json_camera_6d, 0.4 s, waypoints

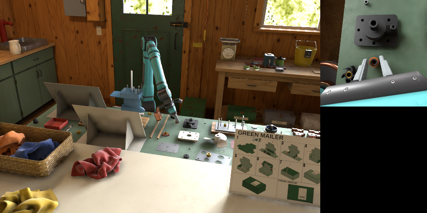R 127 96 2071, 44 81 39, 4 41 -91, 34. Base. Camera 967, 2 -91 -41
{"arm": {"position": [0.127, 0.096, 2.071], "rotation": [0.898, -0.415, -0.147, 0.041, 0.411, -0.911], "gripper": 0.034}, "base": [0.000, 0.000, 0.000]}

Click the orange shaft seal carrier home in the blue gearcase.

{"arm": {"position": [0.127, 0.089, 2.067], "rotation": [0.898, -0.416, -0.145, 0.043, 0.412, -0.910], "gripper": 0.016}, "base": [0.000, 0.000, 0.000]}
